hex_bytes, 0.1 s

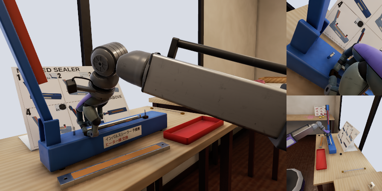R -156 173 485, 0 100 0, -66 0 75, 0, tips 18 33 104, 19 61 104, 7 32 77, -8 29 70, -17 31 60. Base. Camera 236, 0 13 99, 100 4 0

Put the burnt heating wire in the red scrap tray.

800800800800800800FB78007D880880181A7FF800800800800800800800800800800800800
